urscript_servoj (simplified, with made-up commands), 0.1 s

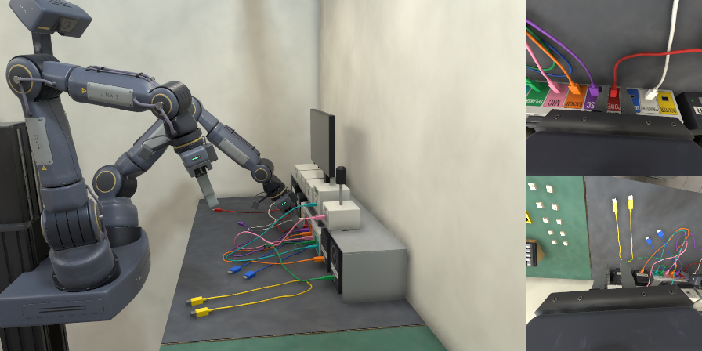R joints -104 17 -123 103 5 65 -34, 397 -308 274, 30 6 -95, -21 98 0, 20. L joints -14 50 -19 84 -18 18 16, 660 188 35, 52 0 -85, 1 100 0, 19. Torso joints 455. Base. Camera 448 -1214 521, 7 97 -22, 100 -8 -4
right: servoj([-1.8101, 0.2912, -2.1406, 1.7927, 0.0879, 1.1265, -0.5898])
right: rq_move(209)
left: servoj([-0.2521, 0.8708, -0.3343, 1.4643, -0.3223, 0.3113, 0.2763])
left: rq_move(211)
set_torso([0.455])
set_base([0.000, 0.000, 0.0000])

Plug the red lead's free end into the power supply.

right: servoj([-1.8088, 0.2899, -2.1387, 1.7922, 0.0869, 1.1260, -0.5888])
left: servoj([-0.2547, 0.8636, -0.3349, 1.4684, -0.3226, 0.3158, 0.2760])
left: rq_move(197)
